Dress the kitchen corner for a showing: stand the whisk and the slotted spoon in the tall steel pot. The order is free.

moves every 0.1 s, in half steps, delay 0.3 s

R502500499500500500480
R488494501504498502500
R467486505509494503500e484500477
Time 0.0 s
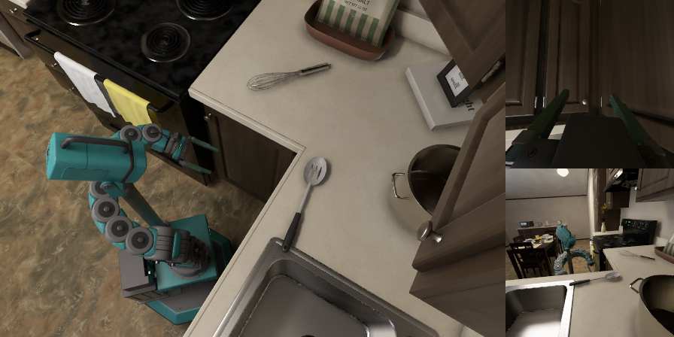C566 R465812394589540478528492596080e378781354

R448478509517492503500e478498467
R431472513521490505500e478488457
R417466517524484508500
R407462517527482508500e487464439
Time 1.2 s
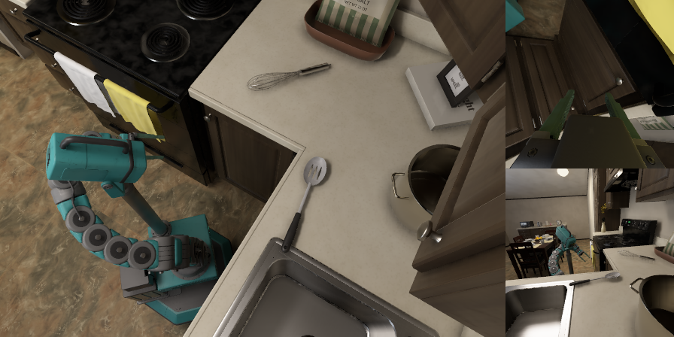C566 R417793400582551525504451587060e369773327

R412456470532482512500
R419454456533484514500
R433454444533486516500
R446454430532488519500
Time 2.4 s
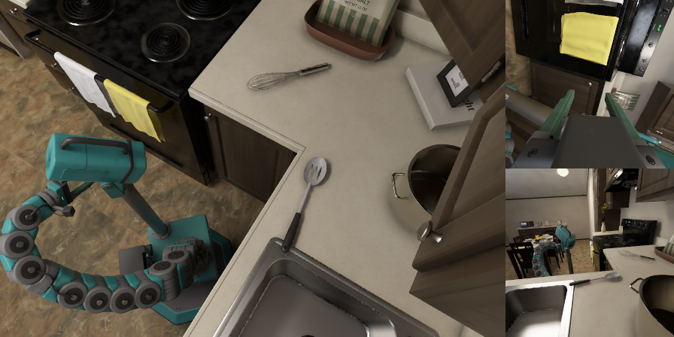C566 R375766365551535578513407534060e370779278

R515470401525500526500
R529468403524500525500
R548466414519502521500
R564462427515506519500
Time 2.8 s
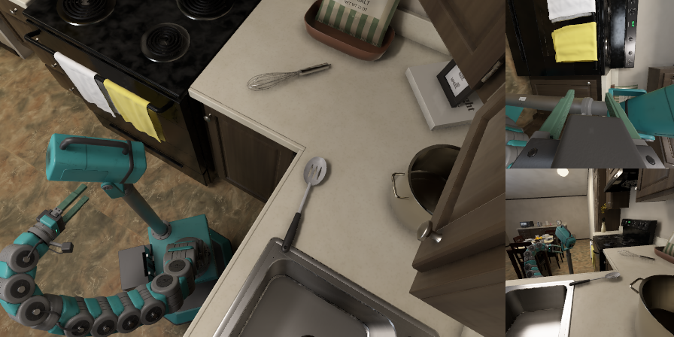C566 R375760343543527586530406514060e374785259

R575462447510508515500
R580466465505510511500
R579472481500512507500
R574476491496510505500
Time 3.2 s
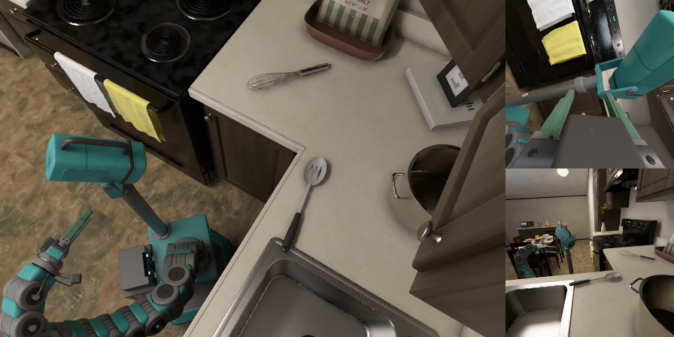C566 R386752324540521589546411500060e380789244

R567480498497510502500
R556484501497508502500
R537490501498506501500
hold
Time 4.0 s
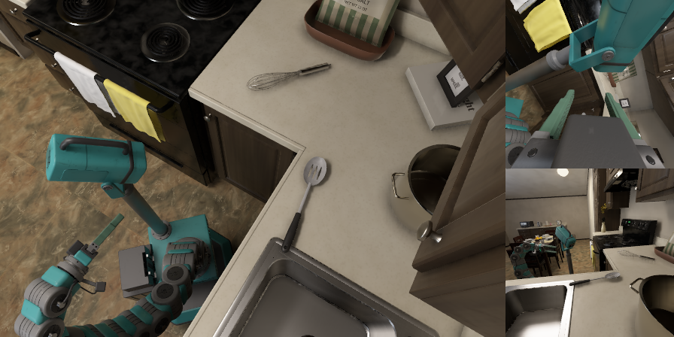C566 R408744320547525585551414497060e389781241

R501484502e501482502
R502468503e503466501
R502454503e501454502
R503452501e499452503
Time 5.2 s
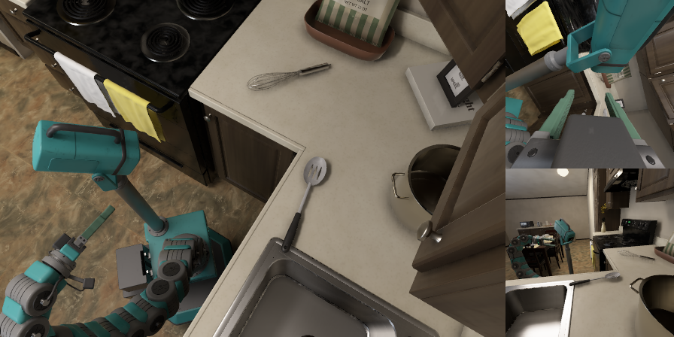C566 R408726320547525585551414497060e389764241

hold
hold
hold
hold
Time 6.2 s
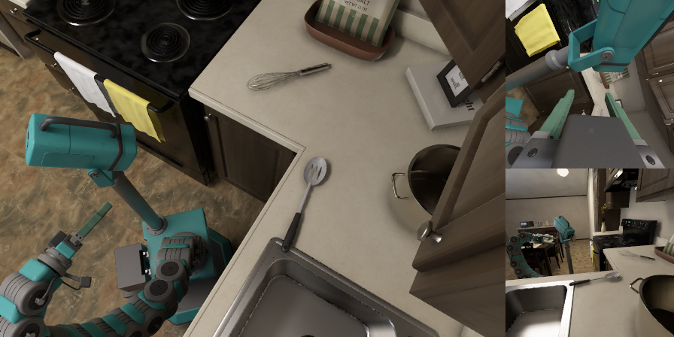C566 R409721320547525584551414497060e389759241

R524484525493504497500e490474524
R529484529491504497500e490470528
R536482531489504498500e491466533
R544482533489506498500e493464536
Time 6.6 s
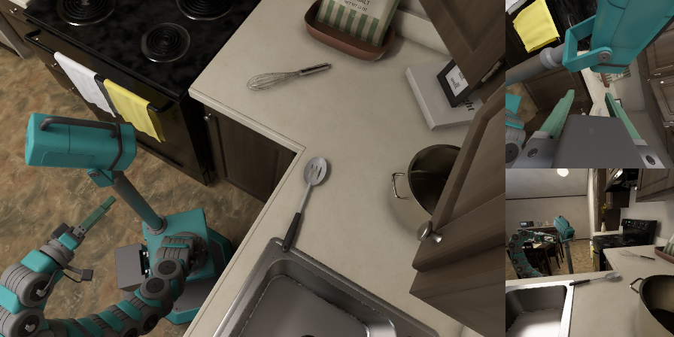C566 R412719324549528582549413500060e388755244

R550482531489506498500e496466537
R555482528489506498500e499466537
R561484526490506500500e501466538
R567486525490506500500e506468537
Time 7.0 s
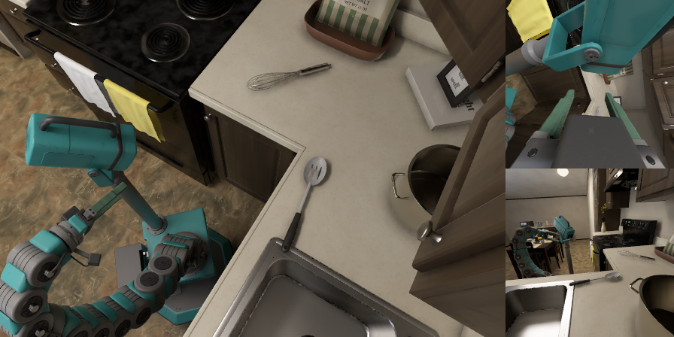C566 R420715330552534578548413506060e387747251

R571490519490506500500e509470535
R572492514491508501500e511474534
R572496507494508502500e513476530
R572498502494506502500e515480526
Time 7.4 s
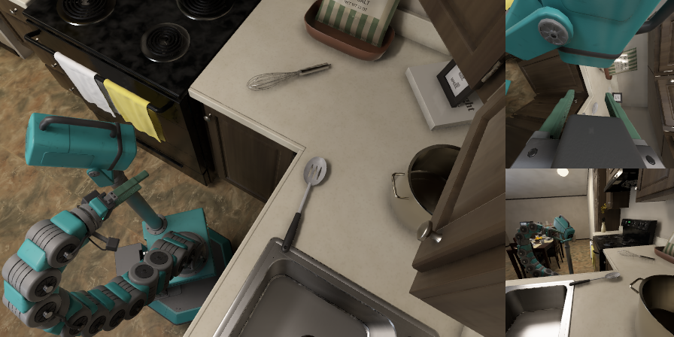C566 R434712336555541573548413512060e388738259

R569500499494506502500e517482525
R564504498494506502500e515484522
R556506494496506501500e513490515
R547504490496506501500e512492511
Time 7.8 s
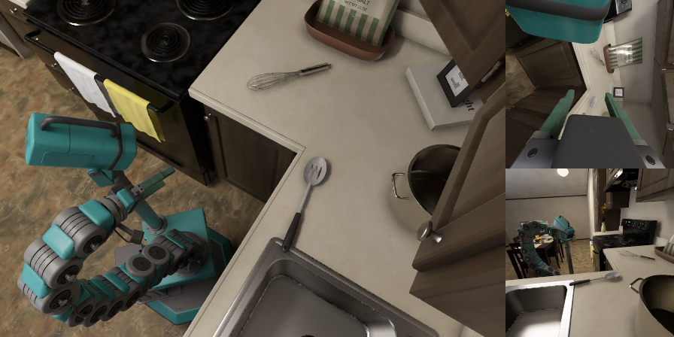C566 R449711337558546568550415515060e392733266

R538504491e508494509
R530504494498504501500e506496508
R519502497e503498505
R511500498e501498502
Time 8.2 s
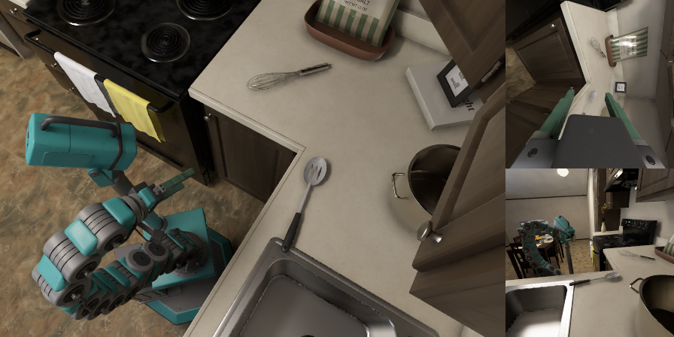C566 R461712336559549564552416516060e396730269

R504500499e498500501
hold
hold
hold
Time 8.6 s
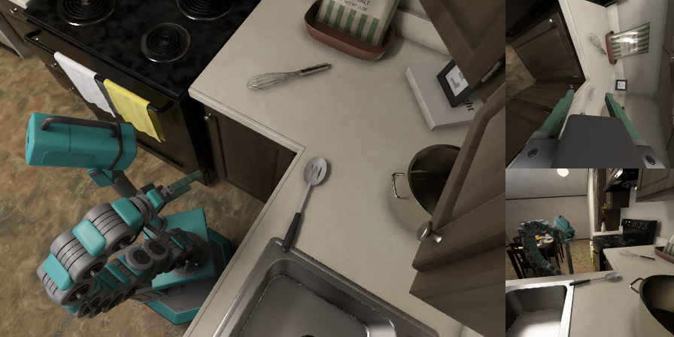C566 R464713335560549563552416516060e397729270

hold
hold
R504500502
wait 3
R519500521493494500500
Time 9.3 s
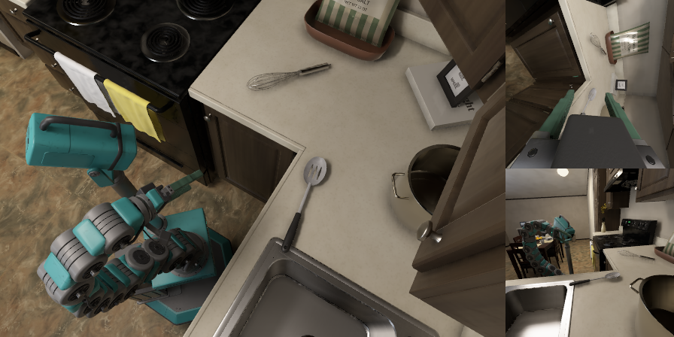C566 R464713335560549563552416515060e397729271

R537502545487486499500
R554508565483482497500
R557510573479480495500
R562510584478478493500
R568512594478476493500
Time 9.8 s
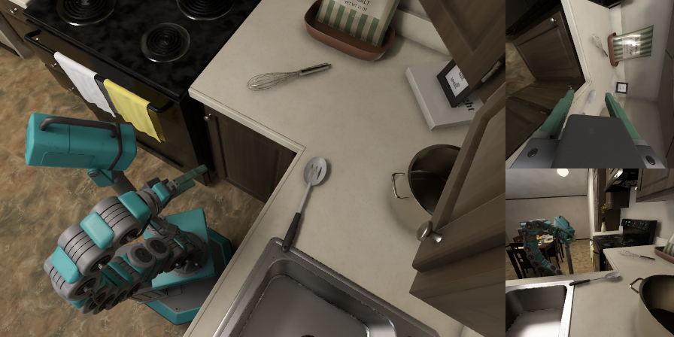C566 R468713340557552563551417522060e403726274

R569516595477474491500
R569518595479476490500
R568516594481476489500
R568516594482476488500
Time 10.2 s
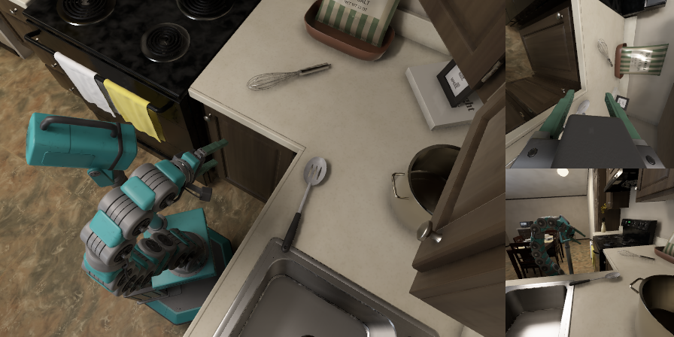C566 R481716358549560563542420544060e419719286

R567522595482476488500
R564522594481476486500
R562522596482478483500
R561526597482478483500
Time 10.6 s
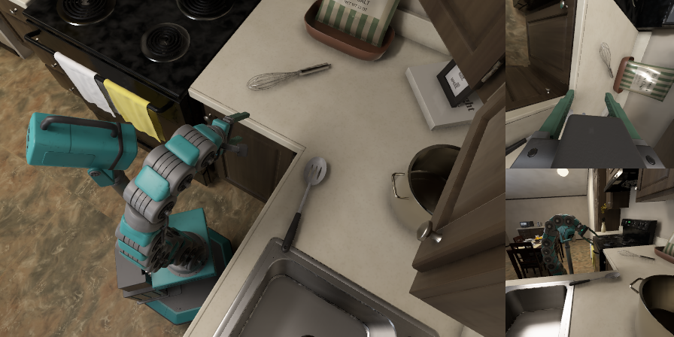C566 R496719379542567561526427563060e437714304

R558526596482478481500
R554530598480480477500
R547532598476480475500
R540532598475482474500
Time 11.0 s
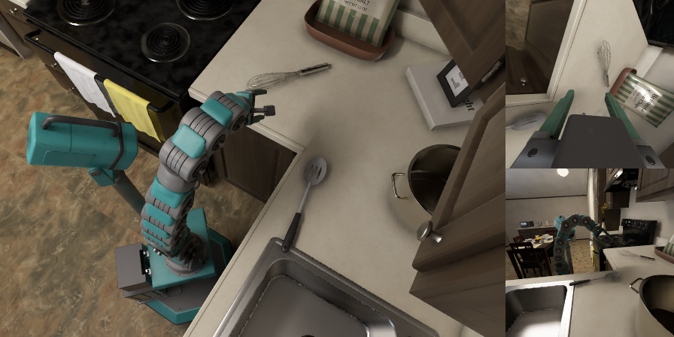C566 R509725401539572557506436577060e451713326

R527536597473486470500
R514534592472490466500
R505530579472492466500
R500530568473494470500
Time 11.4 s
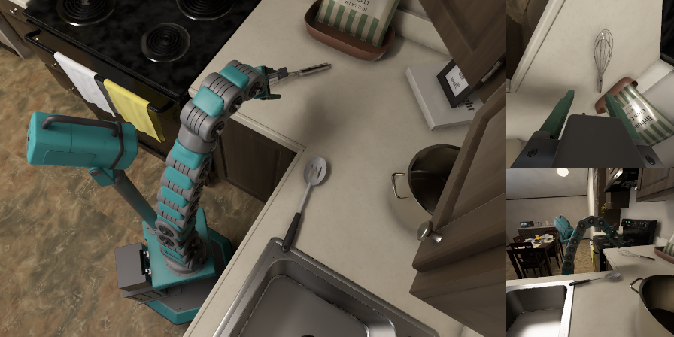C566 R520732423543575550483452586060e459717351

R495526557476494475500
R494524548480494477500
R493522539482496481500
R494518531486498483500
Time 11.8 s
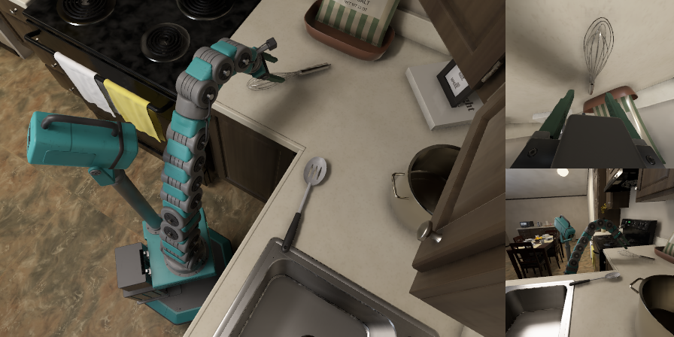C566 R522740442558572537469478592060e455723373

R497510517493498490500
hold
R498494497
hold
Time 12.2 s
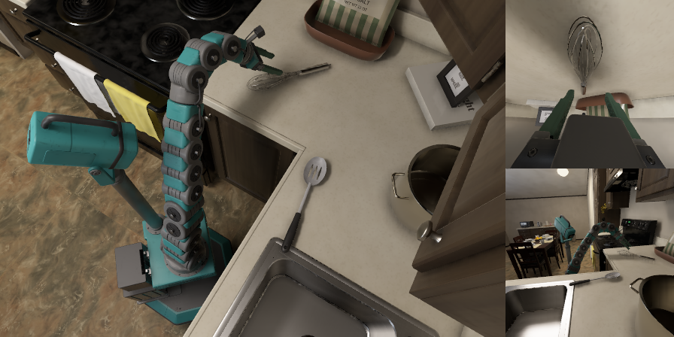C566 R521745452568567529464497593060e450728384

R499498498500500500500
R499498498
R506508494498500504500
R515528487495502511500
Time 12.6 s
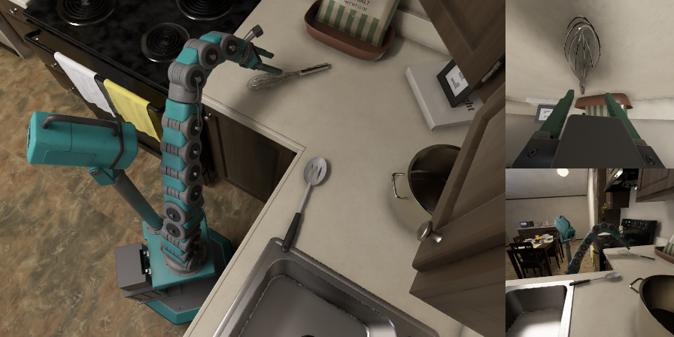C566 R520745452569567528463498593060e450728384

R522542483493502512500
R520546487495502511500
R513540491496502508500
R511536498497500507500
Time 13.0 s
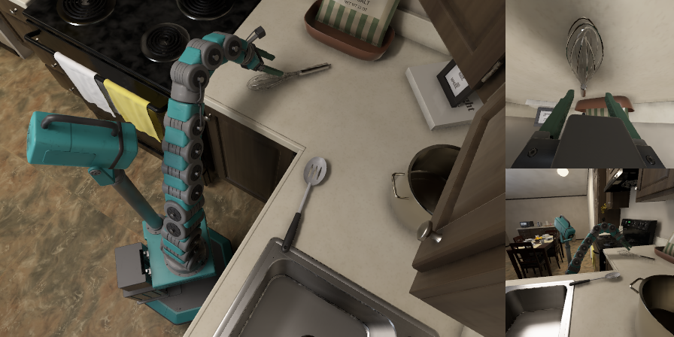C566 R522748451567570527464499593060e452729385

R507530500498500504500
R506522498
R502512499
R501502497501500502500
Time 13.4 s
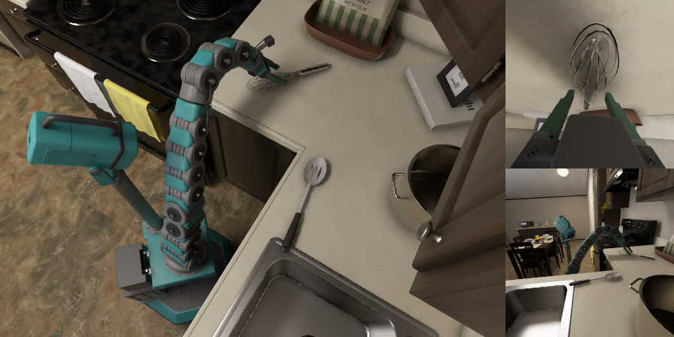C566 R526758450562575524465500594060e456729384

hold
hold
hold
R499498498
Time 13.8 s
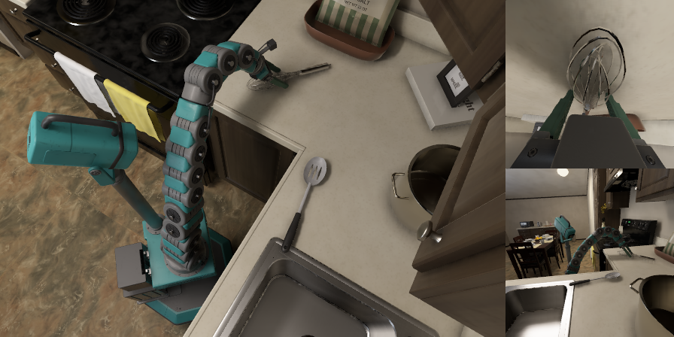C566 R527761450561576523465500594060e456730384

hold
R496496498
hold
R498498497
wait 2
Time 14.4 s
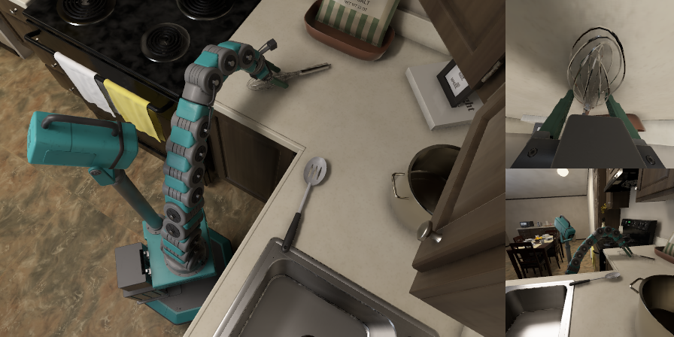C566 R527761450561576523465499594060e456730384

R499498498500500500460
R499498498500500500460
R499498498500500500460
R499498498500500500460
R498498497500500500460
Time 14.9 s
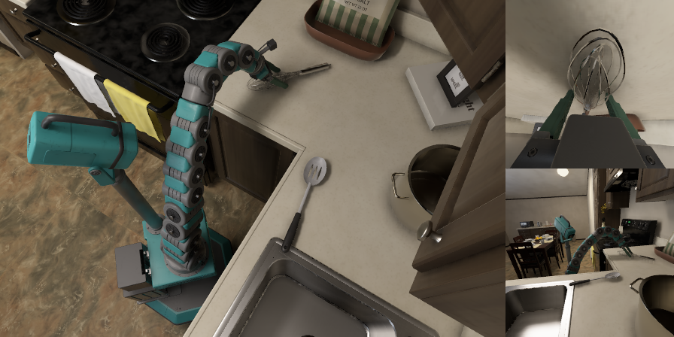C566 R527761450561576523465500594060e456730384

R498496497500500500460
R499494498
R500486500508502502500
R499474498517504503500
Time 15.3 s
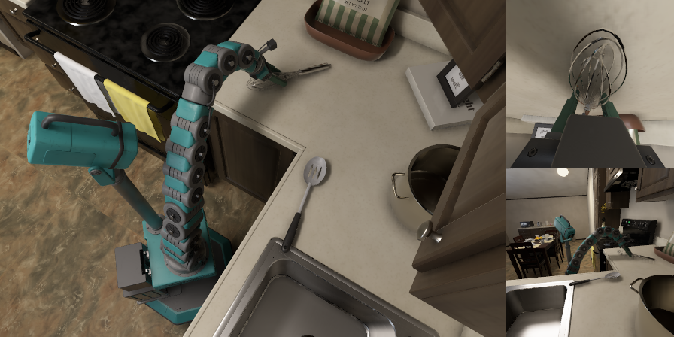C566 R526761450561576523465500594040e456730384

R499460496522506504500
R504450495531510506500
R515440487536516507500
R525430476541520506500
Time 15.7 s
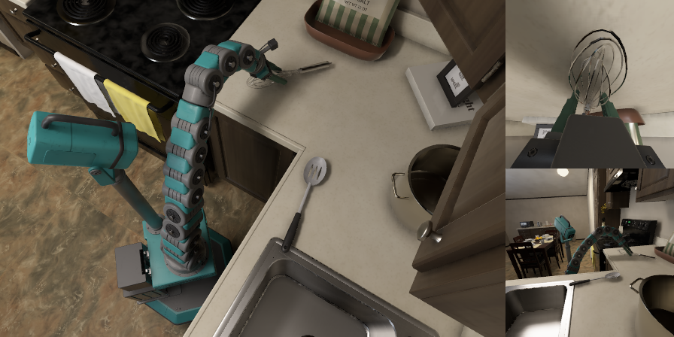C566 R526758450560575528467492594040e456729382

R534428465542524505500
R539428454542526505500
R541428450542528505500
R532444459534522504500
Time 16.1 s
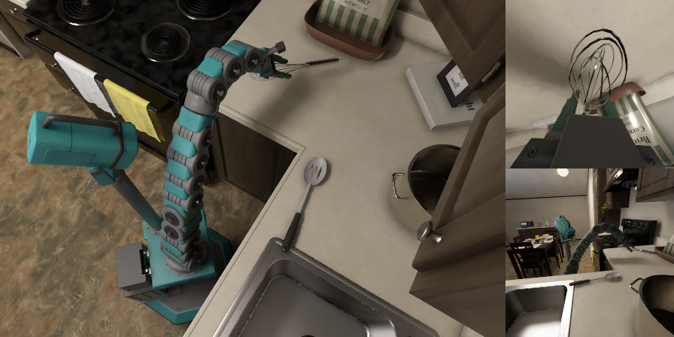C566 R531744446560569540481464591030e459725375

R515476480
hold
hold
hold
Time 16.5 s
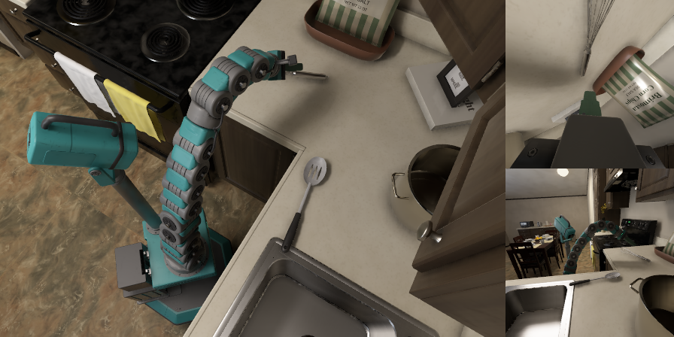C566 R539732438565560547498440580000e461721364

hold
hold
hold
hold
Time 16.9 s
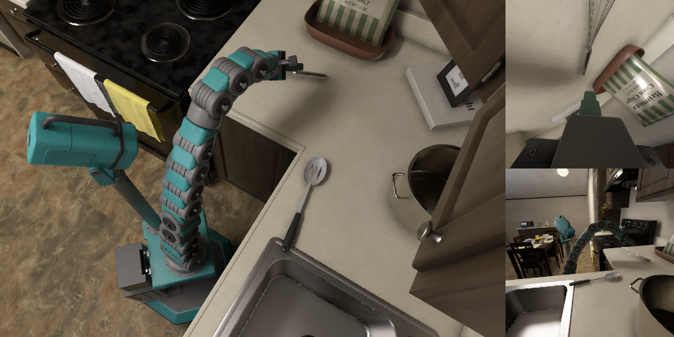C566 R539732438565560546497441580000e461721364

R482500505493498497540
R465502512488496493540
R451506516484494491540
R441508520480494492540
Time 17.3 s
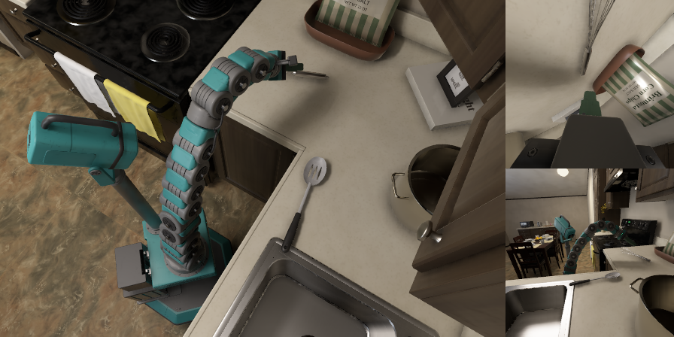C566 R538732438565560546497441581000e461721364

R435512529476492490540
R434516535475492488540
R440520536475492488540
R447524536476492490540
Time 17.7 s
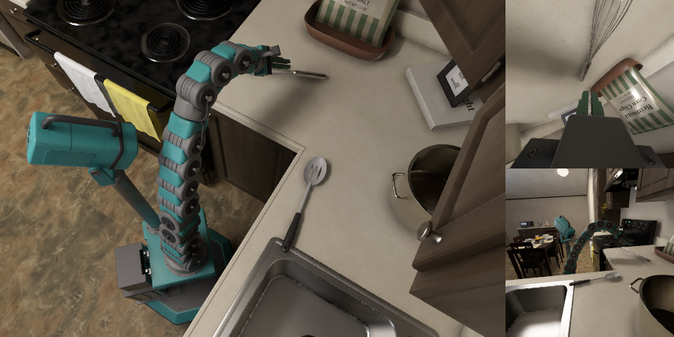C566 R527734443568562541490453588009e454722368

R456524535480494492540
R461522531483494492536
R467520527486494493500
R472518523487496495500
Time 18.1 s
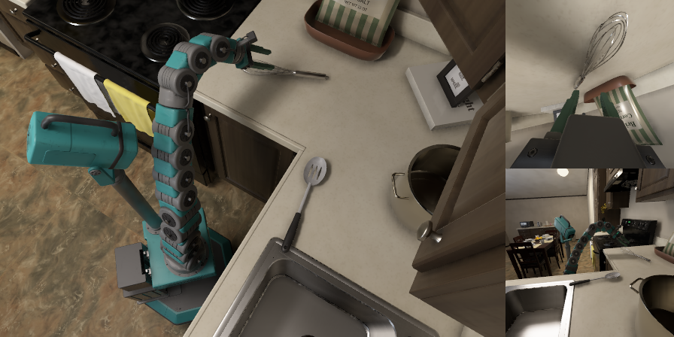C566 R514739451571562534481471594045e445725378

R477516520491498497500
R482514520493496497500
R491506508496498498500
hold
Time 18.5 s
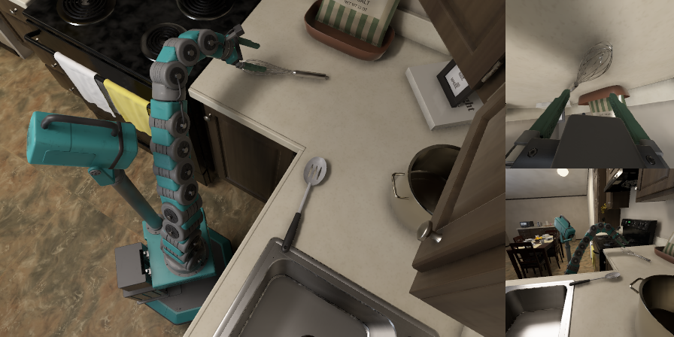C566 R507743457573562529476483596077e440729386

hold
hold
R501514494498508504500
R503530493497514507500
R504540495498516508500
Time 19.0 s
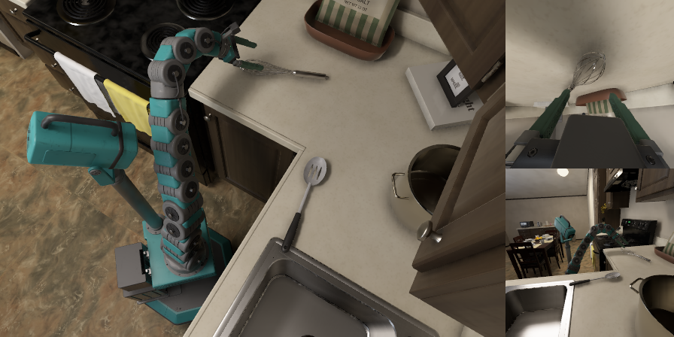C566 R506745459574561528475485596077e439731389

R501538494498516508500
R501538497497514507500
R502536499498510504500
R503528498499508503500
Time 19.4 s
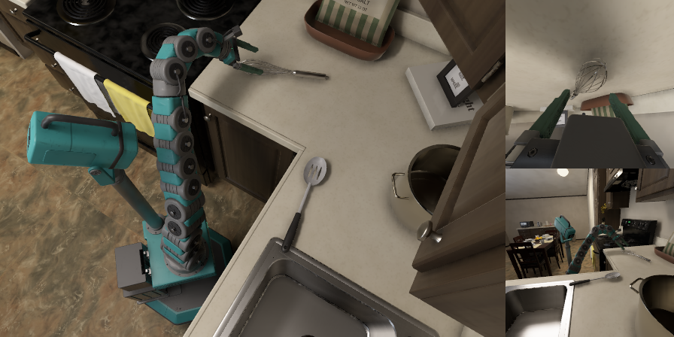C566 R506751459573565521484486598077e441734392

R502520499
R500512500
hold
hold
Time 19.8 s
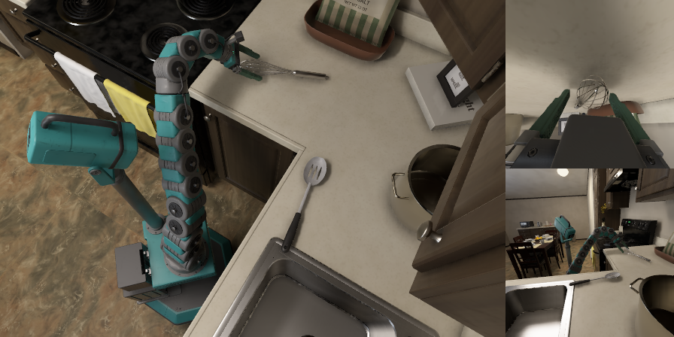C566 R507758459572568514493487599077e441737396

hold
R501498497498500501460
R501498497500500500460
R501500497501500502460
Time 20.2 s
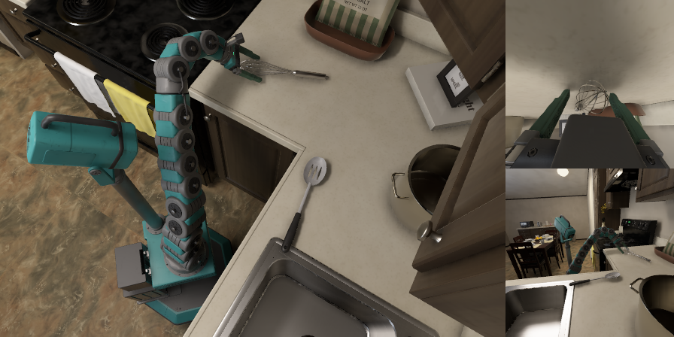C566 R507760459572568514493487599077e441737396

hold
R499498498500500500500
R499498498500500500460
R501498497500500500460
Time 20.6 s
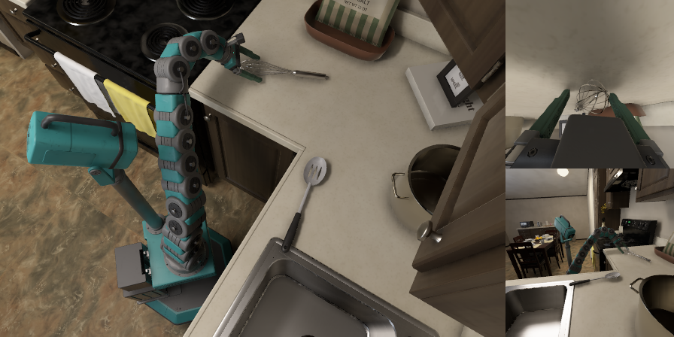C566 R507760459572568514493487599074e441737396

R501498497500500500490
R499498498500500500490
R499498498500500500490
R500494500502500499500
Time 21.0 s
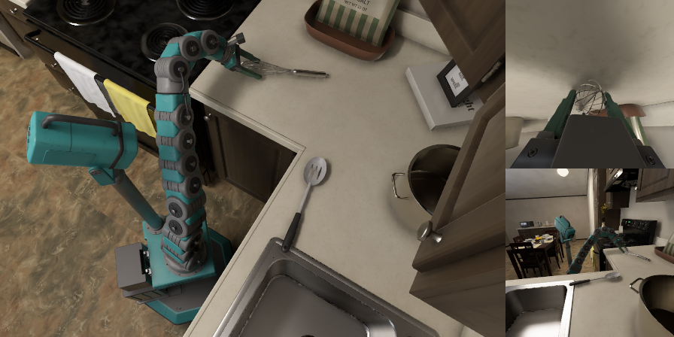C566 R507760459571569514493487599053e441737396

R500488500506502498500
R499480498511502498500
R501472497513502498500
R504466495517504496500
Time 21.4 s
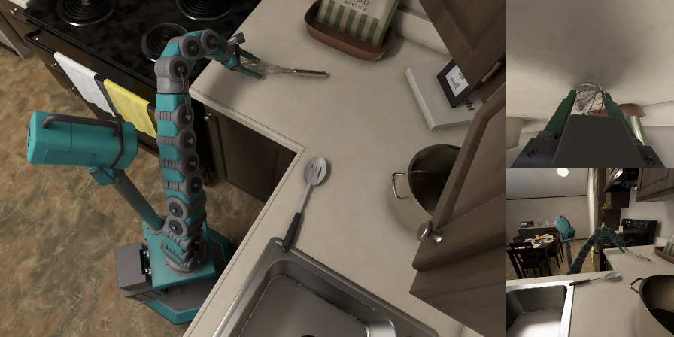C566 R507760459572568514493486599053e441737396

R508462494518506495500
R513458491519506497500
R518458488519506497500
R518462483517508496500
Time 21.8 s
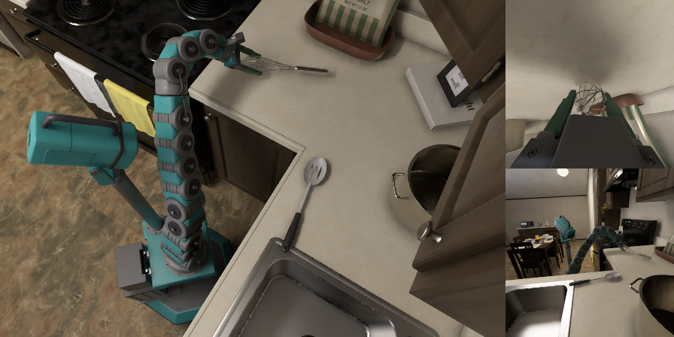C566 R507754459573565520496476597053e441735393

R517466482515508497500
R516472484513506498500
R514476485511504498500
R510482490508504497500
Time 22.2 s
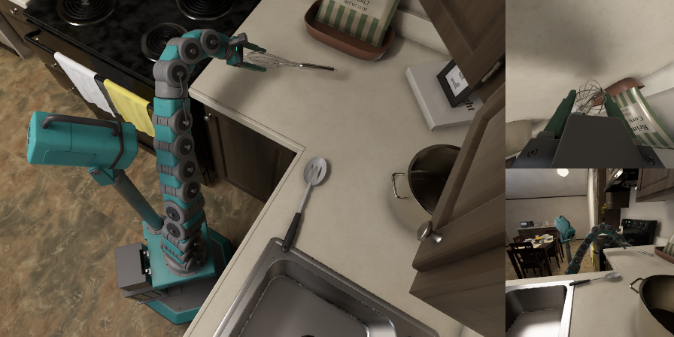C566 R511746456575561524501463593053e442732389

hold
hold
hold
R501498497
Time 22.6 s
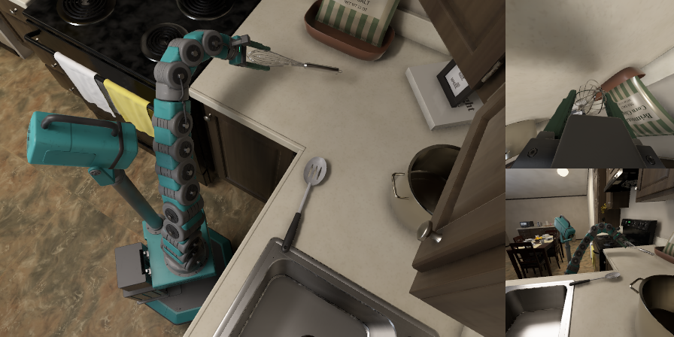C566 R514741454577559526503456590053e442730386

hold
hold
R501498497
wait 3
R513484484506504498500
R530468470513510498500
R542454459521512498500
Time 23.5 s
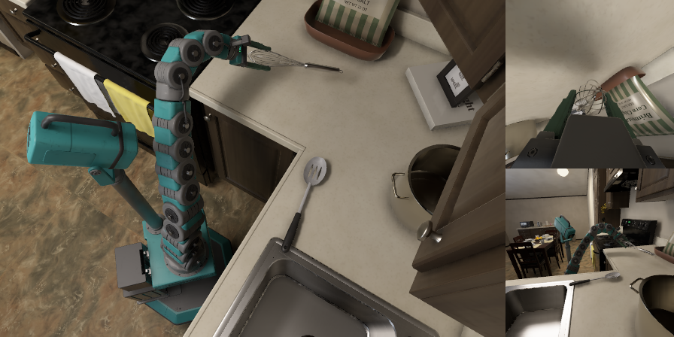C566 R514741454577559526503456590053e442730386

R550448452522514497500
R557440442527518496500
R561434437531520496500
R563432433533518495500
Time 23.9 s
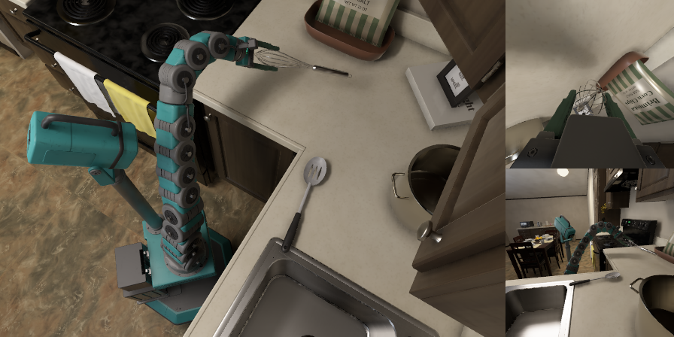C566 R522734447579555527509446584053e445728383

R562434431532518493500
R562436427532518493500
R562436427533518492500
R559436426533518492500
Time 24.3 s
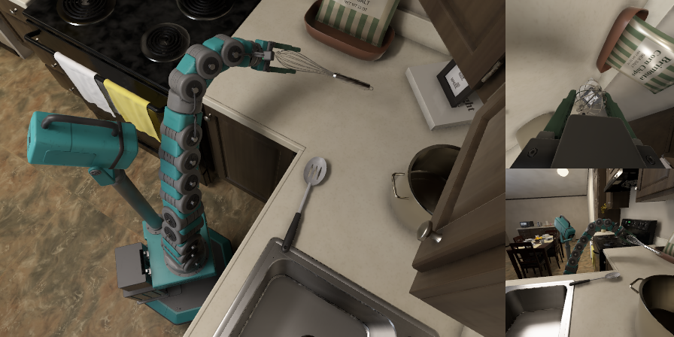C566 R536721434584548527519429567053e450724375

R557440427533516492500
R558442425533516492500
R553444425533516492500
R552448424533516492500
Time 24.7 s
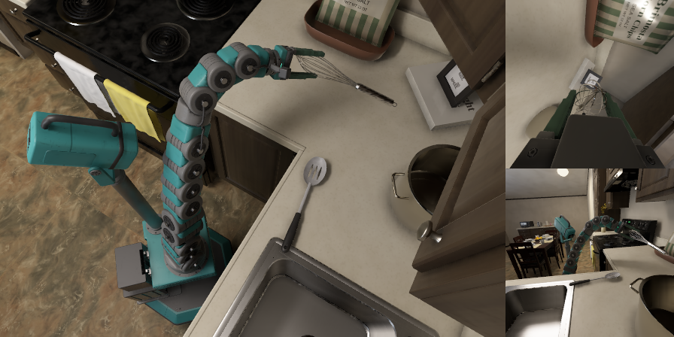C566 R549707418589537526523414545053e456721366

R552450424533516492500
R551454425533514492500
R549462426533514492500
R545470431533512495500
